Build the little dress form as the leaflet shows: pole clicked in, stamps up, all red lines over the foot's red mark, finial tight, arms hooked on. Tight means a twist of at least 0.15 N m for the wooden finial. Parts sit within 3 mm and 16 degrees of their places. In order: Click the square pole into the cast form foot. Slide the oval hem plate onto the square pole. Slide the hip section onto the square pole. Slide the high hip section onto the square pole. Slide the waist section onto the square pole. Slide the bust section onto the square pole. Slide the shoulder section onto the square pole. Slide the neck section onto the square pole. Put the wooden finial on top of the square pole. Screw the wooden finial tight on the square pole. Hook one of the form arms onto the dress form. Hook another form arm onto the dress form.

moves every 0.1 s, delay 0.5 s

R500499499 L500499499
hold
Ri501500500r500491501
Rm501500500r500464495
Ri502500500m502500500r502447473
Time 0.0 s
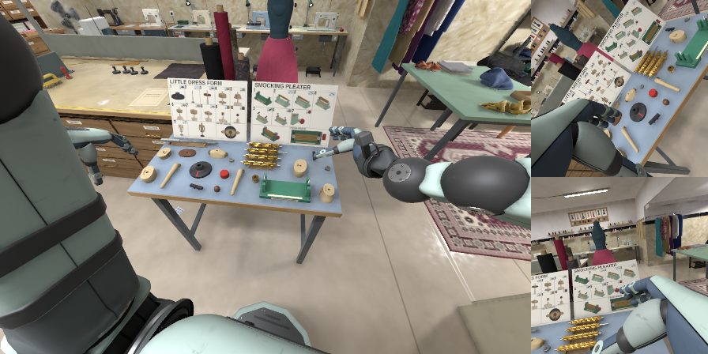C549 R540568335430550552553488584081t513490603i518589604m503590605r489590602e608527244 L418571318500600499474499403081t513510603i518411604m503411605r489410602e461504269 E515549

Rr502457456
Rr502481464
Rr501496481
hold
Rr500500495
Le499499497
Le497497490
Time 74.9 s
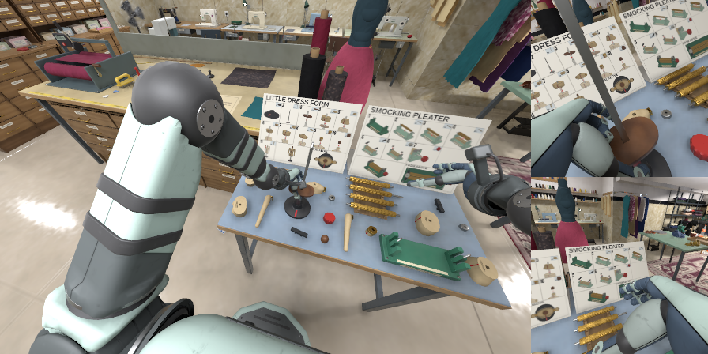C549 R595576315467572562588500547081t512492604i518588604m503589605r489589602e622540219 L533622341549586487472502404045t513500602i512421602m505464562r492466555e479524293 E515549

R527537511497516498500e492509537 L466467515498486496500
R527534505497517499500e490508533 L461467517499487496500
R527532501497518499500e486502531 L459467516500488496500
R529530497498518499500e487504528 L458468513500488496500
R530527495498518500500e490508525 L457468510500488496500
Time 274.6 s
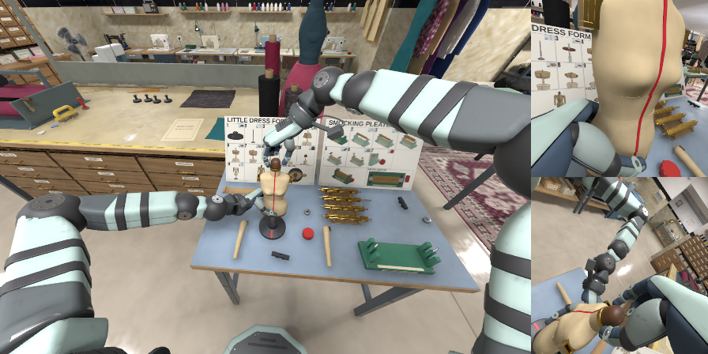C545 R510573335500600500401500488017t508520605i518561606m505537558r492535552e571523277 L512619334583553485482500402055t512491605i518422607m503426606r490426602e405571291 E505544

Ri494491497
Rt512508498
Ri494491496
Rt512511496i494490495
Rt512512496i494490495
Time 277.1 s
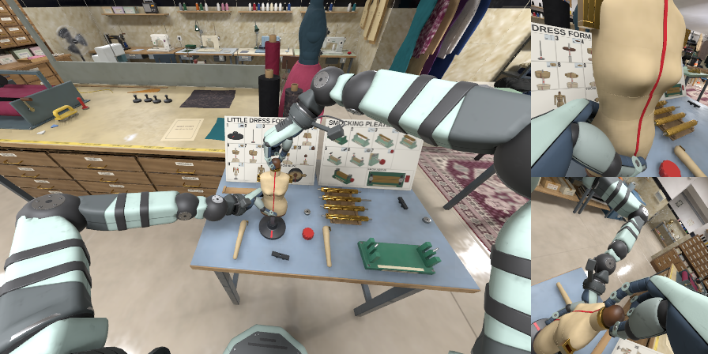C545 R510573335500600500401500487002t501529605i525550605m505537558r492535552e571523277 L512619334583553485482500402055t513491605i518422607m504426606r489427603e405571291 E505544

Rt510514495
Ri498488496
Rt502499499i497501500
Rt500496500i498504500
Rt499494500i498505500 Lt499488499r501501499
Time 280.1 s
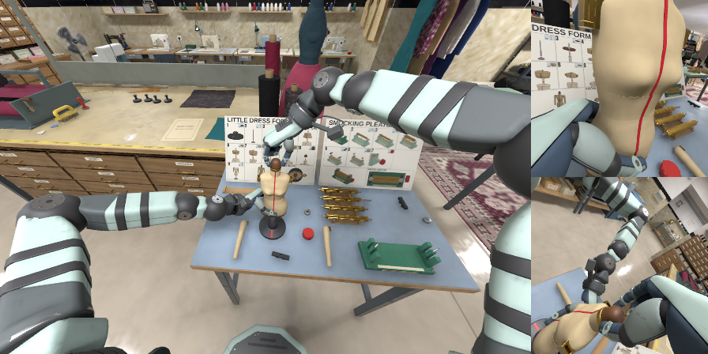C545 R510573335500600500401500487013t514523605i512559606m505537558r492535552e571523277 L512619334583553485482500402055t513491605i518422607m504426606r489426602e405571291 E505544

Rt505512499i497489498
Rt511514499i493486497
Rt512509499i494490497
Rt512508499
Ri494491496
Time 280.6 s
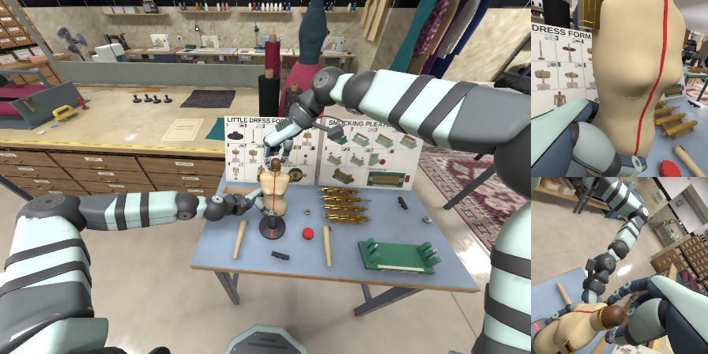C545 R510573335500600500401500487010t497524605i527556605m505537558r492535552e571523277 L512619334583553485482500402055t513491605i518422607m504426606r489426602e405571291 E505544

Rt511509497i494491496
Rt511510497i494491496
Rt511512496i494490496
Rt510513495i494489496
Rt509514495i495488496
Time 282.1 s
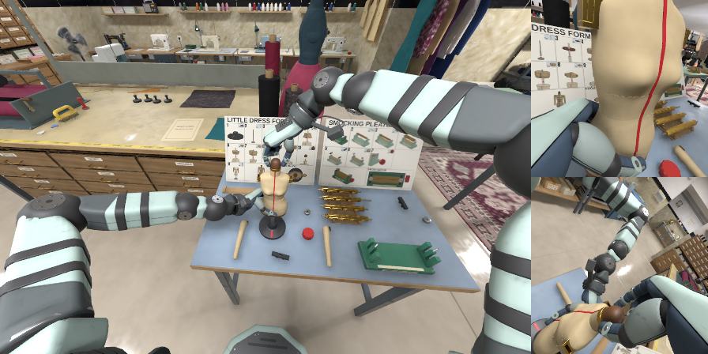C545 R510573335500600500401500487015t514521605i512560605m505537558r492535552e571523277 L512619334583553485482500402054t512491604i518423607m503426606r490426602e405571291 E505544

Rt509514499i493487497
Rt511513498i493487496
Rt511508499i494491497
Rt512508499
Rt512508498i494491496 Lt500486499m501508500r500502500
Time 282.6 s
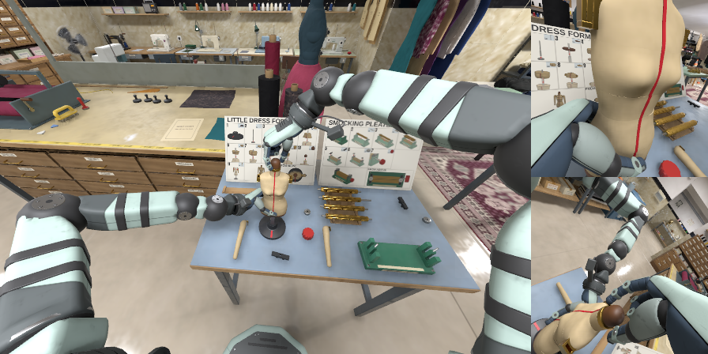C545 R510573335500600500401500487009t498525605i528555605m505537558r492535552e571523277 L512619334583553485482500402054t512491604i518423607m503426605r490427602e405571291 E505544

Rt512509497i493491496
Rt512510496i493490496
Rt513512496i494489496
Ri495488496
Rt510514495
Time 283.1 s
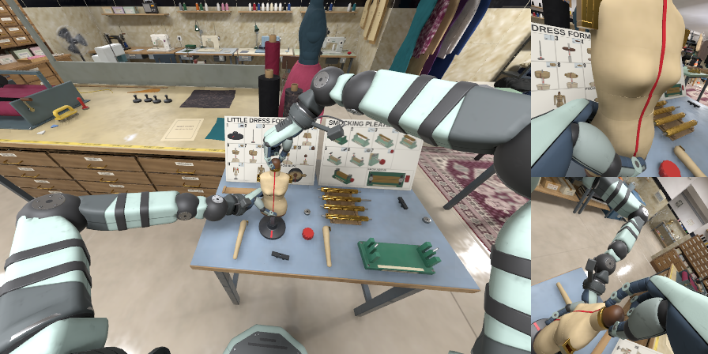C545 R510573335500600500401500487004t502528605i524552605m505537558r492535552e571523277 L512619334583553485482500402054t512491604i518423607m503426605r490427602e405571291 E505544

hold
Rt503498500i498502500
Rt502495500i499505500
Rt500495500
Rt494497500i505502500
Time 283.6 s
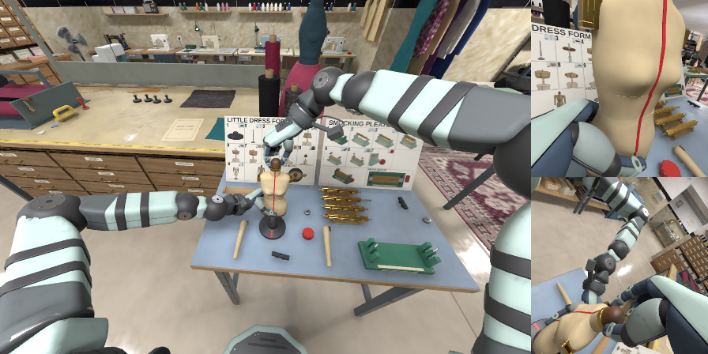C545 R510573335500600500401500487009t509525605i516556605m505537558r492535552e571523277 L512619334583553485482500402054t512491604i518423607m503425606r490426602e405571291 E505544

Rt488501500i512498500
Rt485506500i515494500
Rt489508500i511493500
Rt497510500i502491499
Rt506512499i495488497
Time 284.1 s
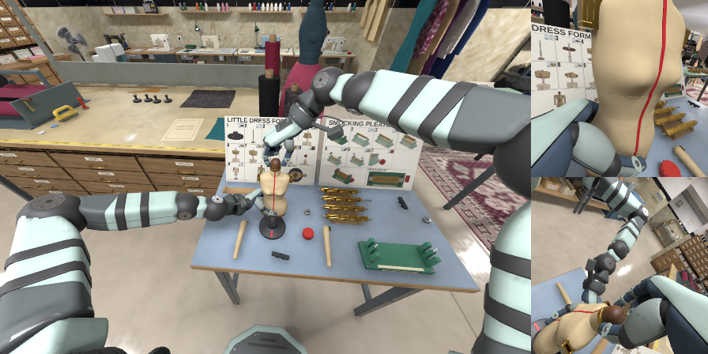C545 R510573335500600500401500487016t514521605i512560605m505537558r492535552e571523277 L512619334583553485482500402054t512491605i518423607m504426606r490426602e405571291 E505544

Rt511514498i492486496
Rt512508499i494491497
hold
Rt512508498i495491496
Rt512509497i494491496
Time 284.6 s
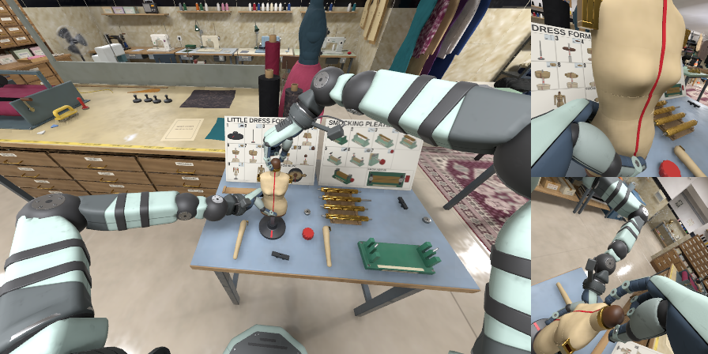C545 R510573335500600500401500487007t498526605i528554605m505537558r492535552e571523277 L512619334583553485482500402054t512491605i518423607m504426606r490426602e405571291 E505544

Rt512510497i494491496
Rt512511496i494490496
Rt511512496i494489496
Rt511513495
Rt509514495i497488496
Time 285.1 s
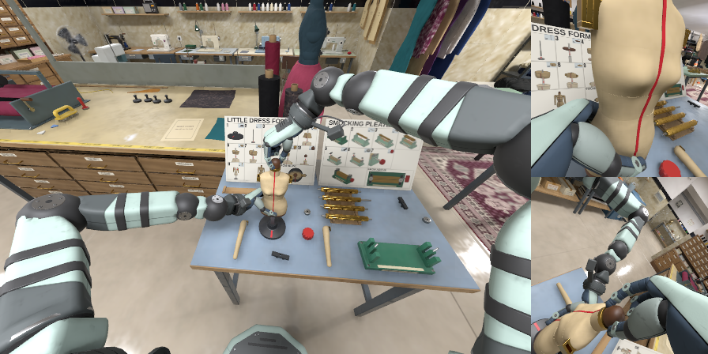C545 R510573335500600500401500487004t503528605i523551605m505537558r492535552e571523277 L512619334583553485482500402054t512491605i518423607m503426606r490426602e405571291 E505544

Rt504499500i497503500
Rt503496500i498506500
Rt501495500i498506500
Rt496496500i502503500
Rt490500500i509500500
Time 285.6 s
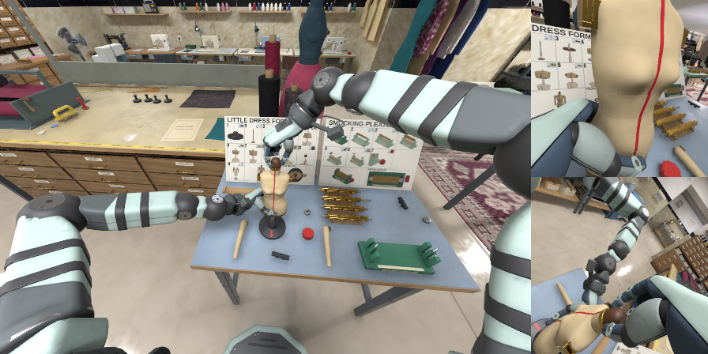C545 R510573335500600500401500487009t510524605i515554605m505537558r492535552e571523277 L512619334583553485482500402054t513491605i518423607m503425606r490426602e405571291 E505544

Rt485504500i514496500
Rt486507500i513493500
Rt493509500i506492500
Rt503512499i498489498
Rt510514498i493486496 Lt501487499m500509499r499503500
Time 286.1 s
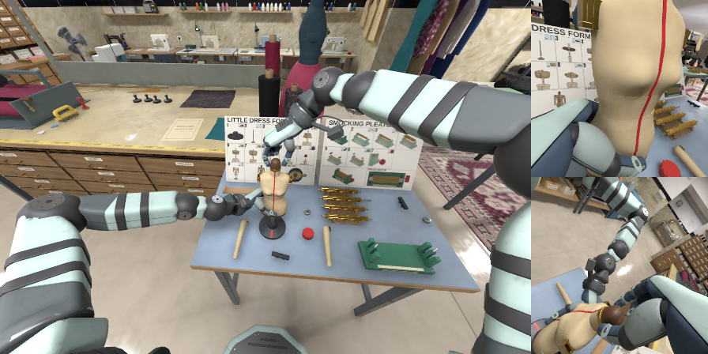C545 R510573335500600500401500487017t513520605i513561605m505537558r492535552e571523277 L512619334583553485482500402054t512491605i518423607m503425606r490426602e405571291 E505544

Rt513509499
hold
Ri494492497
Rt511509498
Rt512510497i493491496
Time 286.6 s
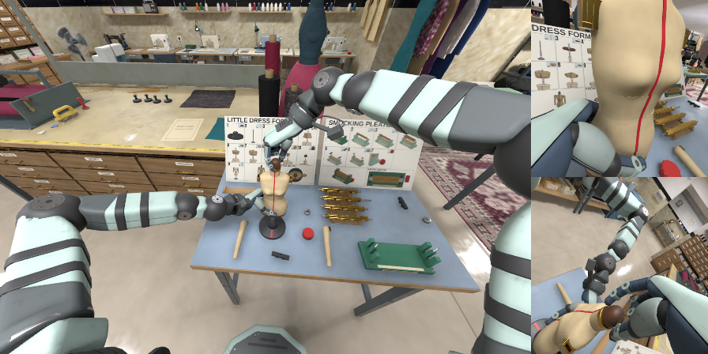C545 R510573335500600500401500487004t498528605i526552605m505537558r492535552e571523277 L512619334583553485482500402054t512491605i518423607m503425606r490426602e405571291 E505544

Rt513511496i494491496
Ri494491496
Rt512513495i495490496
hold
Rt506513496i498489497
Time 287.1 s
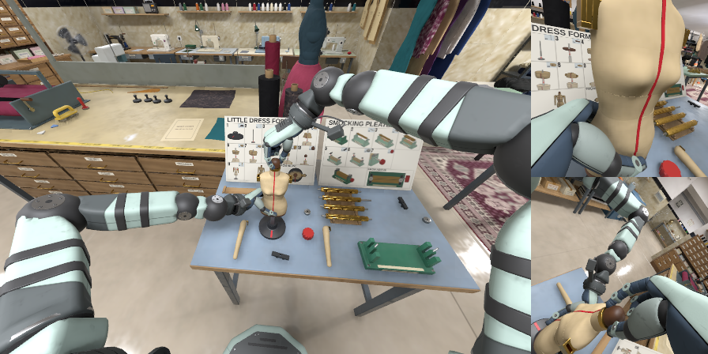C545 R510573335500600500401500487004t502528605i523551605m505537558r492535552e571523277 L511619334583553485482501402054t513491605i518423607m503426606r489426602e405571291 E505544

Rt500504498i499496499 Lt499488499i500502501m500511499
Rt498490502i498508502
Rt498486502i497513501
Ri498511501 Li500506501m501510499
hold
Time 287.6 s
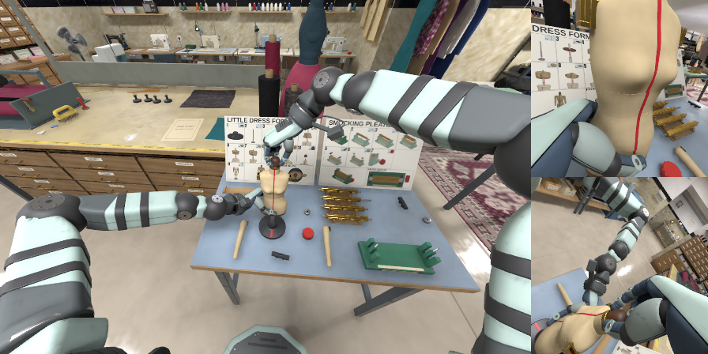C545 R510573335500600500401500487000t516532603i515550604m505537558r492535552e571522277 L511619334583553486483501402054t514490605i518422607m503424606r489426602e405571291 E505544

Rt498497500 Lt499486498i500503500
Ri501500500
Rt501500500i500499500
Rt499499500i500499500m500499503r500499502 Li500499500m500509499r501502500
Ri500499500r500499504
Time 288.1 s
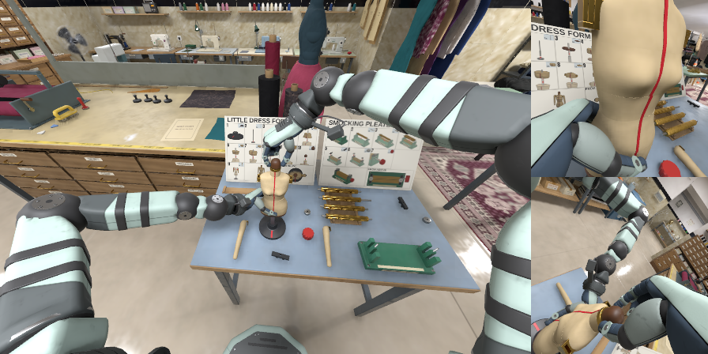C545 R510573335500600500401500487015t515521604i512560605m505537559r492535552e571522277 L512619334583553485482500402055t513491605i518422607m503426606r489427602e405571291 E505544

Rm500499503
R500496499m500500502
R501490499
R501485498
R501484498
R500488498
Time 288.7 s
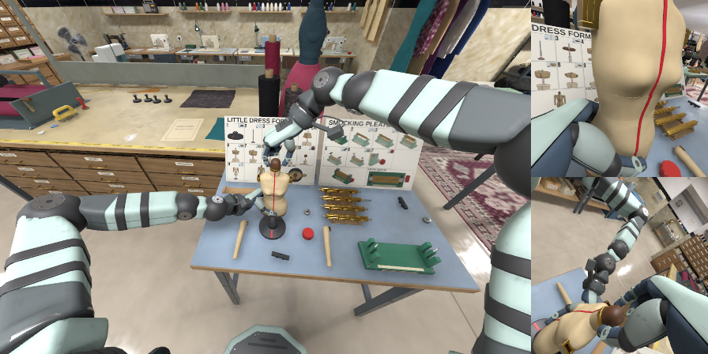C545 R510573335500600500401500487018t513519604i512561605m505536561r492534554e571522277 L512619334583553485482500402054t513491605i518423607m504426606r489427602e405571291 E505544

R500494499
hold
hold
hold
Rt500496501i501504501m500500504r500499501
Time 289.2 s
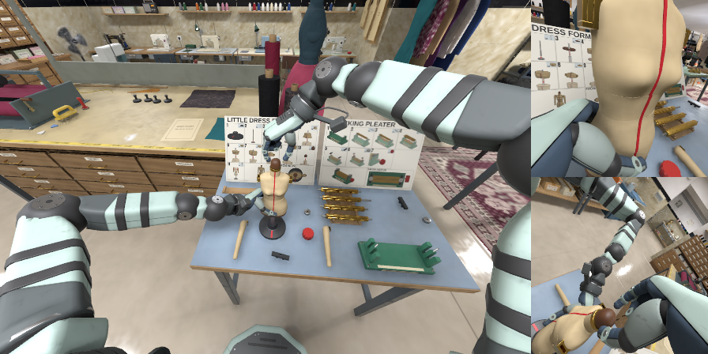C545 R510568335500600500401500487018t513518604i512561605m505536562r492534556e571522276 L512619334583553485483500402055t513491605i518423607m504426606r489427602e405571291 E505544

Rt500487502i501511502m499502518r500499513
Rt500481501i502521500m497527538r499511535
Rt500480499i504520499m498549537r498537544
Rt501486498i504516498m499549522r498550532
Rt500489498i503509498r499542512
Rm501512499r500525500
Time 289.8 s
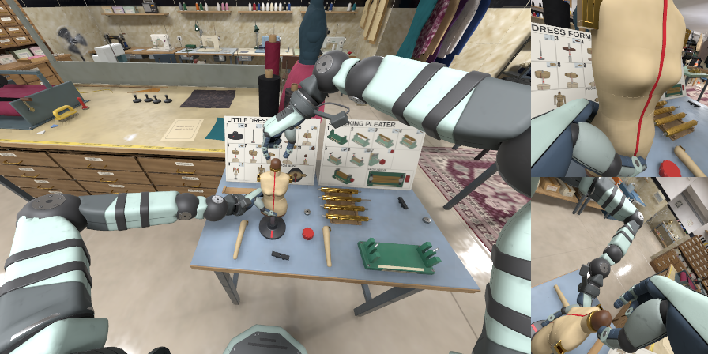C545 R510567335500600500401500487021t513516605i513563606m505536565r492533557e571522276 L512619334583553485483500402055t513491605i518423607m504426606r489427602e405571291 E505544

Rm500504499r500512498
hold
Rt500505501i500498501m500498500r500499499 Lt499481497i499504500m500510498r500503500
R501502499t500509501i500494501m500494500r500494500 Lt501471494i499511501m500513498r500504500
R501504498t500512501i500491501m500491500r500491500 Lt501469493i499511501m500514498r500505500
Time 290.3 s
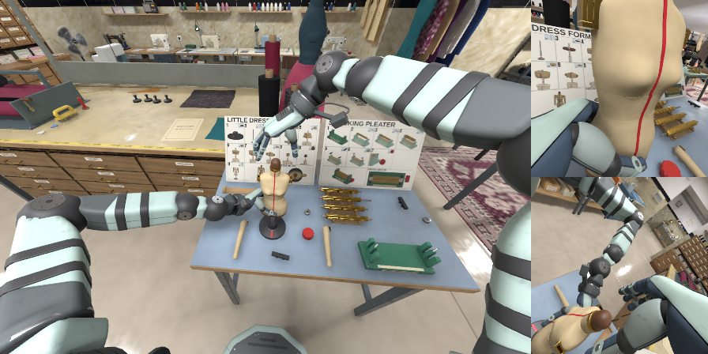C545 R510567335500600500401500487081t513492604i517588605m503587606r489582604e571522276 L512619334583553485483500402055t513491605i518423607m504426606r489427602e405571291 E505544

R501505498t500511500i500490500m500489500r500490500 Lt501468492i500509500m500515497
R500505498t500511500i500490500m500489500r500489500 Lr501505500
R500505499t500511500i500490500m500489500r500489500
R500505499t500511500i500490500m500489500r500489500
R501505498t500512500i500489500m500489500r500489500
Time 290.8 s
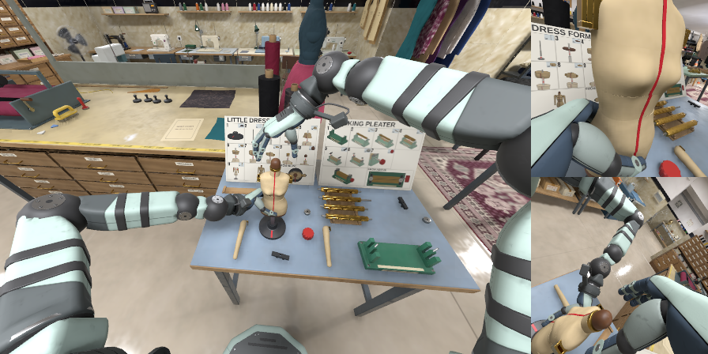C545 R510567335500600500401500488076t513496604i518584605m503586605r490585602e571522276 L512619334583553485482500402052t513491605i517426607m503426605r489427602e405571291 E505544

R501505498t500511500i500489500m500489500r500489500
R501504498t500510500i500489500m500489500r500489500
R500505498t500510500i500489500m500489500r500489500
R500505499t500504500i500494500m500490500r500495500
R501505499t500500499i500499500m500499500r500495500
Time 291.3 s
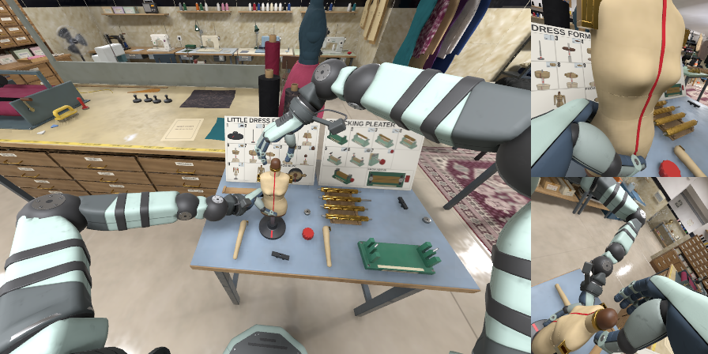C545 R510571335500600500401500487039t513515605i517567605m503567605r490566602e571522276 L512619334583553485482500402052t513490605i517426607m503426605r489427602e405571291 E505544

Rt501512496i500494498m500498498
Rt502524491i500487496m500495497
Rt503529487i499483493m501491496
Rt502527488
Rt502527488i499483494m501489496r500499500
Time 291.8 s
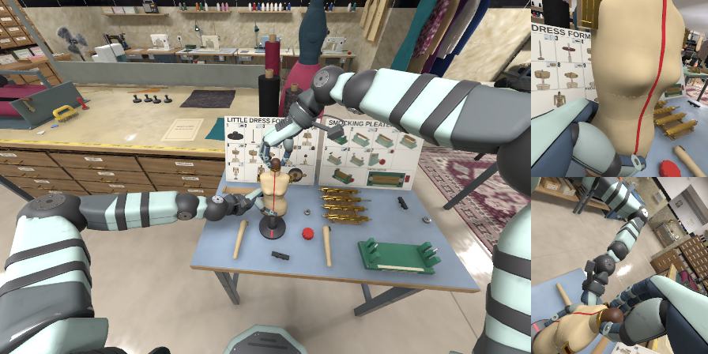C545 R510573335500600500401500487020t513523605i518556606m503556606r490554602e571522276 L512619334583553485482500402052t513490605i517425607m503426605r489427602e405571291 E505544

Rt502526488
Ri499484494m501488496r500499500
hold
hold
hold
hold
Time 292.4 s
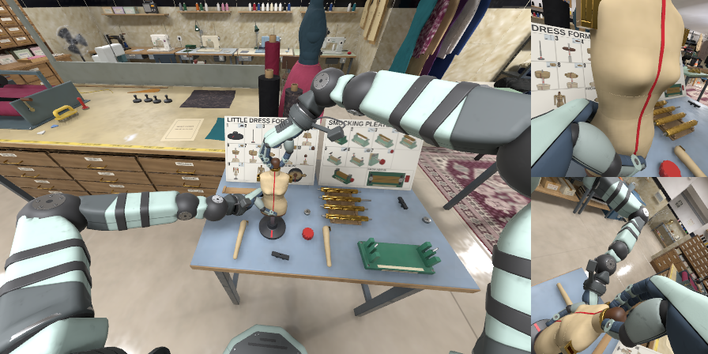C545 R510573335500600500401500487015t514527604i519553605m503557605r490551602e572522276 L512619334583553485482500402052t513490605i517425607m503426605r489427602e405571291 E505544

R500500499500506499500
R500501499500512499500
R500501499501514500500
R501501499500514500500
R501501500500515500500
R500501500500515500500 Lt500470492i500510501
R500501499500515500500i498488495m500486495e503496493
R501502499500514499500
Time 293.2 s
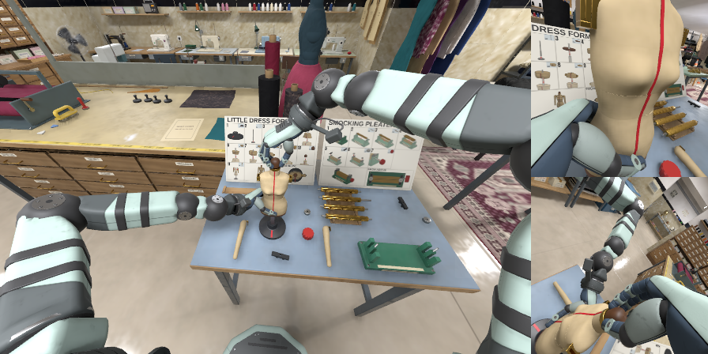C545 R510573334500600500400500498014t513527604i519552604m503557605r490550602e572521275 L512619334583553485482500402052t513490605i517425607m503426605r489427602e405571291 E505544

R501502500500509499500
R501502501500504500500
hold
Rt508526488i499489496r500498499
hold
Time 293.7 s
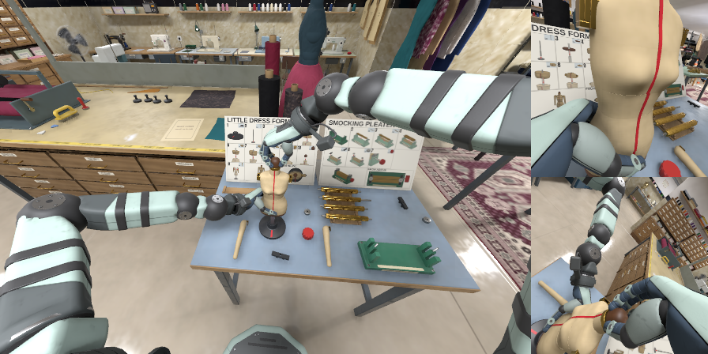C545 R510573334500600500403500523014t510527603i518550604m503558605r489551602e574517270 L512619334583553485482500402052t513490604i517425607m503425605r489426602e405571291 E505544

hold
hold
Rt498522489i499489495m501489497
Rt496514493i499490496m501492498r501497499
R502501499500502499500t496512494
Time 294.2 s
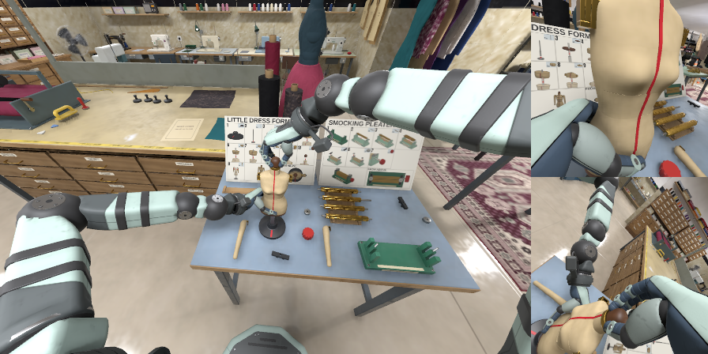C545 R510573334500600501404499528014t510527603i518550604m503558605r489550602e574516269 L512619334583553485482500402052t513490604i517425607m503425605r489426602e405571291 E505544

R503501499499506499500t496512494i499488495m501492498
R503502500499510500500
R503502500499511500500t496510496i500488496
R503502500499511499500t496508497i500489496m500495499
Rt495506497i499490496 Lt498470493r500506500
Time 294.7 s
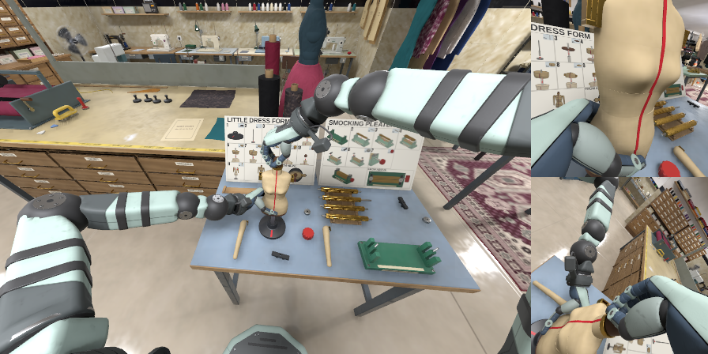C545 R510573334500600501404500529000t520542599i518547603m503552604r490548601e574516268 L512619334583553485482500402052t513489604i517425607m503425605r490426602e405571291 E505544

R503503500500503500500t495504499i498491497
Rt495501500i499493498m500497500r500501501
Rt495499501i500495498
Rt494496502i500496499m500499501
Rt494495502i500497499
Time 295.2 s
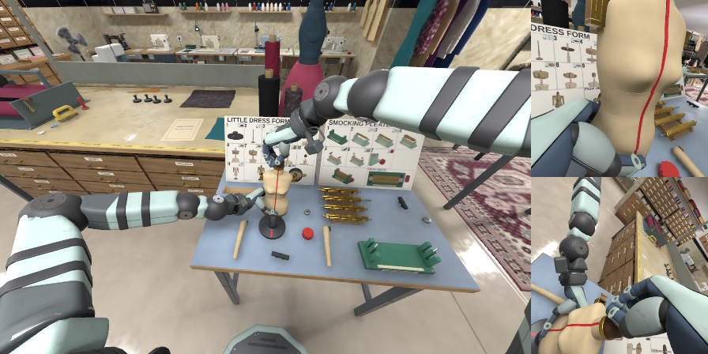C545 R510573335501600500410501544000t520542600i518548604m504549604r490547601e573514266 L512619334583553485482500402052t513490604i517425607m503425605r490426602e405571291 E505544

R503503500499502499500t494493503i500498500m500500501
R504504499499508499500t494492503i500499500m500501501
R504505499499512500500
R504505499499509500500t494493502
Rt494493502i500500499r499501500
Rt495493502 Lt497470492i501509500
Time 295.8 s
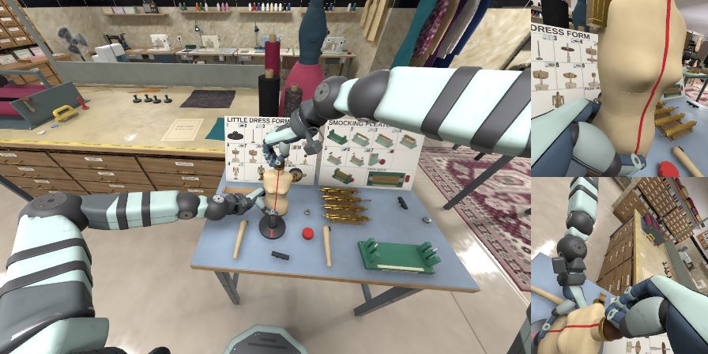C545 R510573335500600500410500544000t519540601i518548605m503549604r490548602e573514266 L512619334584553485482500402052t513490605i517425607m503425605r489426602e405571292 E505544

Rt495493502
R504505500
Ri500500501
Rt495494501i500499500
R501505499
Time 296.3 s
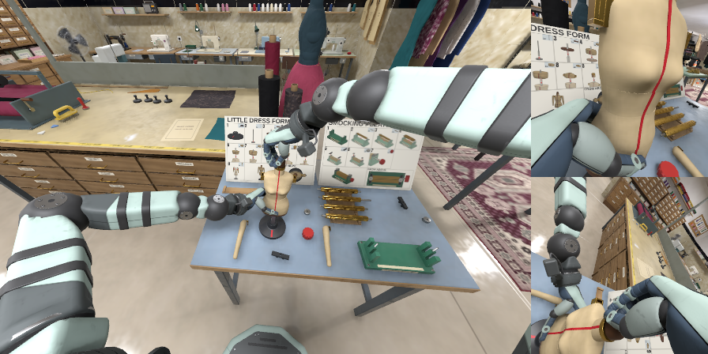C545 R510573335500600500416500554000t518537602i518548605m504549604r490548602e573513264 L512619334584553485482500402052t513489605i517425607m503425605r489426602e405571292 E505544

R499504499t495494502
R497503499t495495502
R497503499t495498501i500498500m500501501
R497502498
R498500498t496497501
R499497498t496496501i500499500
R500493498
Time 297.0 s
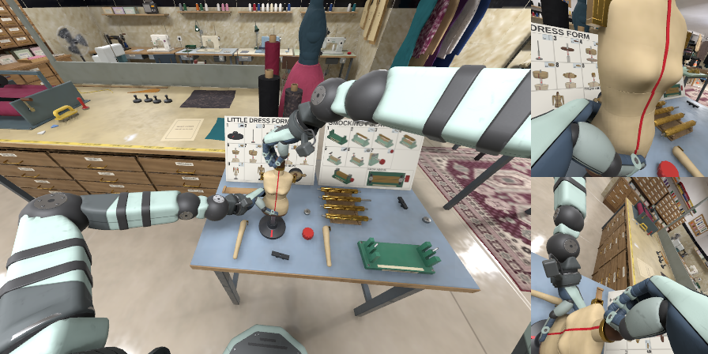C545 R509573334500600500416500555000t518537602i518548605m504548604r489549602e572513264 L512619334583553485482500402052t513489605i518424607m503425605r489426602e405571292 E505544

R500490499t497495501i500501500r500501500
R500489499t497497501i500501500
R500489499t497497501i500502500
R500490499
R501494499t498497500
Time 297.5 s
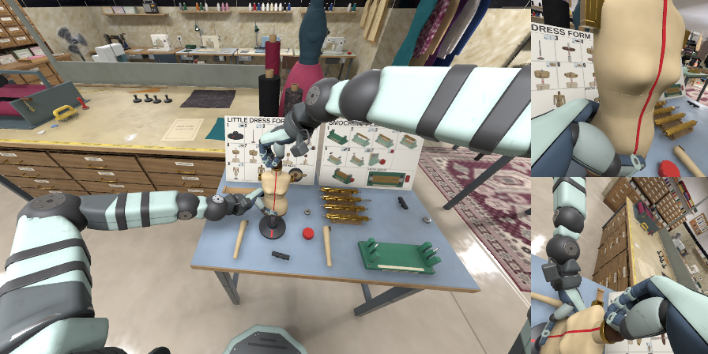C545 R507573334501600499416501555000t516535603i518547605m504549605r489549602e571513264 L512619334583553485482500402052t512489605i518425607m503425605r489426602e405571291 E505544

Ri500501500
hold
hold
hold
L501500499
